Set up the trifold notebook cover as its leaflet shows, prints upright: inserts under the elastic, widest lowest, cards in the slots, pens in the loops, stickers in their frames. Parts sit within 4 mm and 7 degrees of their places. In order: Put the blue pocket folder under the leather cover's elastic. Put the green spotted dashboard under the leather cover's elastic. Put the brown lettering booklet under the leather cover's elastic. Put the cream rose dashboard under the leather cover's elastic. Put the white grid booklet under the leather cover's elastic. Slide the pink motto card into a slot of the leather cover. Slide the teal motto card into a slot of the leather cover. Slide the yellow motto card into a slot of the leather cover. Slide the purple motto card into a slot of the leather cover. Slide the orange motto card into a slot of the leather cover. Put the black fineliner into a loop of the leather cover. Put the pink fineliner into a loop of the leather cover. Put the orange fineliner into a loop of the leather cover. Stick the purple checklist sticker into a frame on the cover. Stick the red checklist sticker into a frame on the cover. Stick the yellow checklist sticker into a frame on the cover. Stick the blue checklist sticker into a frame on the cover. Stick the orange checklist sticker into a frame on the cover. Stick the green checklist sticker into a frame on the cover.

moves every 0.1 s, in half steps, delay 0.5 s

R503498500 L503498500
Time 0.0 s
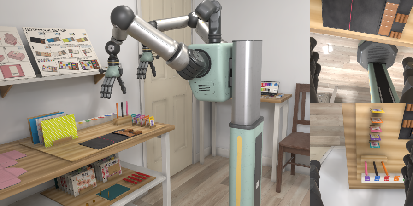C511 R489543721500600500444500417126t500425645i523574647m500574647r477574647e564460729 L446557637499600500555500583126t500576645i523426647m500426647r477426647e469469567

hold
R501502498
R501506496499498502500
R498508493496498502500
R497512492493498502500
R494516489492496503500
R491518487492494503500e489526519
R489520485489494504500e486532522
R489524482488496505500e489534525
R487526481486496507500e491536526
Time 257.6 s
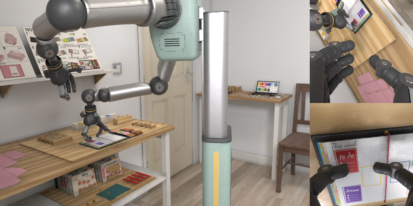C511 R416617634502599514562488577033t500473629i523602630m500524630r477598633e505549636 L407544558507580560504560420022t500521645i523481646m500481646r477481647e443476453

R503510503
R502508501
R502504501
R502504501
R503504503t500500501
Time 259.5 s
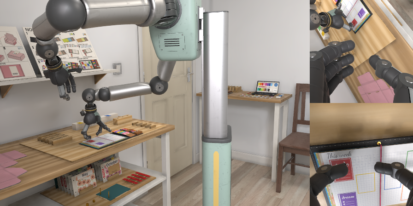C511 R414615641498599516563489577037t500472630i523603629m500526631r477598633e505549639 L406544558507580560504560420022t500521645i523481646m500481646r477481647e443476453

R461488594507498517500
R460496595507500517500
R459502597507500517500
R459508594507498517500
R462510589505498515500
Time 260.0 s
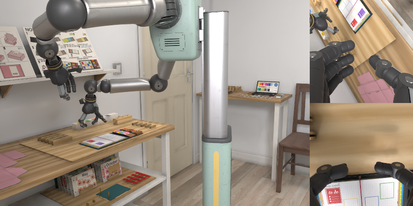C511 R403605663481596522562494578036t500472629i523603629m500526631r477598633e504546650 L407544558507580560504560420022t500521645i523481646m500481646r477481647e444476453

R470508574505498512500
R478506553505500510500e478478526
R488504532502500507500
R494500522502500504500
hold
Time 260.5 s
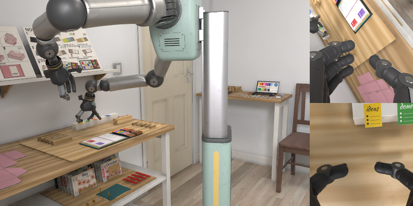C511 R391606688468591527562499578036t500472629i523603629m500526631r477598633e499541659 L407544558506580560504560420022t500521645i523481646m500481646r477481647e444476453

hold
hold
R503500500
R502502501t500501500m500499500
R492514506t500502499i500498502m500497499r500503497
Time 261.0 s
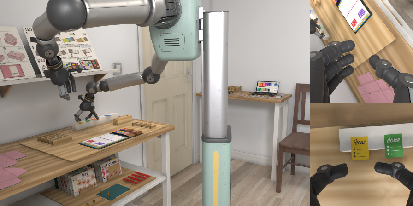C511 R387607698463588529562500579036t500472629i523603629m500526631r477598633e496538663 L407544558507580560504560420022t500521645i523481646m500481646r477481647e444476453

R485526511t500501500i500501500m500499500r500504496
R489526509r500502498
R496516505
Rr500505496
hold
R504498501t500501500m500498500
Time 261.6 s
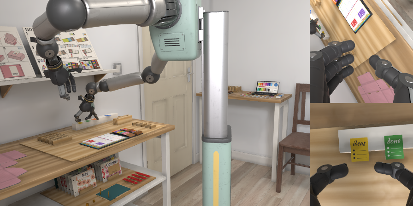C511 R386610698463588529562500579034t500473629i523602630m500525630r477598633e492536663 L407544558506580560504560420022t500521645i523481646m500481646r477481647e444476453

Rt500505500i500501499m500495500
hold
Rm500495500
Rt500503500i500501499m500496500
Rt500499500m500499500
